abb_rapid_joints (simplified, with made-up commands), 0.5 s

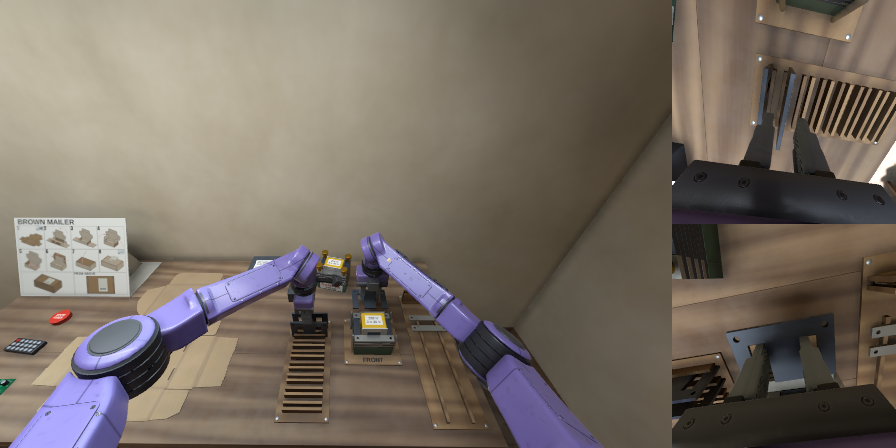R joints 59 24 128 65 14 120 -3, 620 -206 935, 0 0 -100, -17 -99 0, 38. L joints 84 9 85 66 57 98 -73, 566 0 958, 0 0 -100, -99 17 0, 26. Torso joints 830. Base. Camera 138 -15 1565, 82 -13 -56, -16 -99 0
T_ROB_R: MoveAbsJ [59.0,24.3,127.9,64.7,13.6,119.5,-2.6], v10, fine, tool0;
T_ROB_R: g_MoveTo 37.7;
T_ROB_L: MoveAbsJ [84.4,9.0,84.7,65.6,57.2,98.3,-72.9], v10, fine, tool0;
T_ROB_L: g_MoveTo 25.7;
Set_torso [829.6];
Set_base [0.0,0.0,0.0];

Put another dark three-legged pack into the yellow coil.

T_ROB_R: MoveAbsJ [56.5,27.0,128.0,71.0,13.5,120.8,0.1], v60, fine, tool0;
T_ROB_R: g_MoveTo 27.6;
T_ROB_L: MoveAbsJ [84.5,9.2,84.8,66.0,57.2,98.4,-72.7], v10, fine, tool0;
Set_base [0.0,-0.1,0.0];
